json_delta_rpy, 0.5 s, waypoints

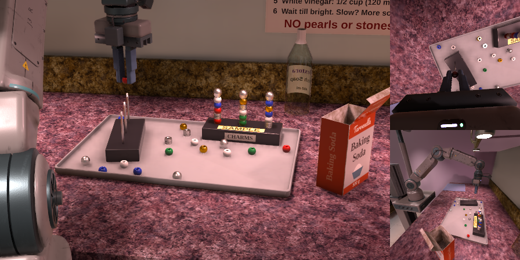R 672 23 138, 0 0 -100, -28 -96 0, 15. Base. Camera -440 -298 494, 91 14 -39, 15 -99 -1

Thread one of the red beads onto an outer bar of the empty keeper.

{"arm": {"position": {"x": 0.1, "y": -0.2, "z": -12.3}, "rotation": {"roll": 0.1, "pitch": -0.1, "yaw": 0.0}, "grip": 0.11}, "base": {"forward": 0.1, "left": 0.0, "turn_left": 0.0}}
